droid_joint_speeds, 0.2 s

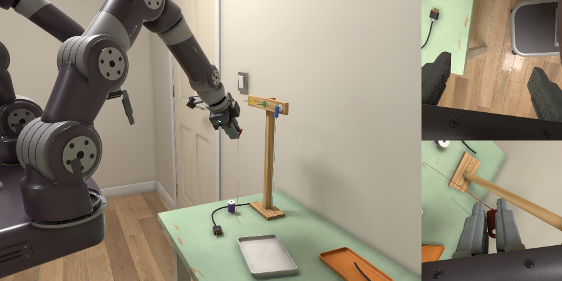R joints -16 30 -1 106 -6 4 79, 588 -35 1088, 63 18 -76, 61 48 62, 15. L joints -4 -19 6 140 24 48 63, 266 106 1130, 10 -31 -95, -95 24 -18, 94. Torso joints 741. Base. Camera -70 -764 1314, 59 76 -25, 79 -62 -1

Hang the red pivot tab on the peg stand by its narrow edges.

[-0.07, 0.02, -0.15, -0.13, -0.10, 0.37, -0.55, 1.00, 0.00, 0.00, 0.00, 0.00, 0.00, -0.01, 0.00, 0.00, 0.002, 0.000, 0.000, 0.00]
